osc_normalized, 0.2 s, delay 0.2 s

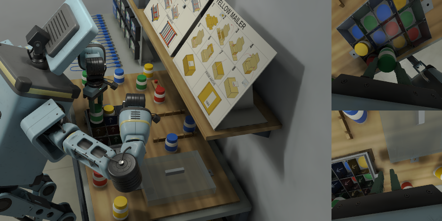R 335 -341 131, 0 0 -100, -35 -94 0, 18. L 311 -85 158, 0 0 -100, -91 -42 0, 46. Base. Camera -316 -1271 1208, 51 59 -62, 79 -60 8

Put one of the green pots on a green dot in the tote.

[0.000, 0.000, 0.000, 0.000, 0.000, 0.000, 0.67, 0.005, 0.000, -0.096, 0.002, -0.014, 0.000, 0.34, 0.000, 0.000, 0.000]
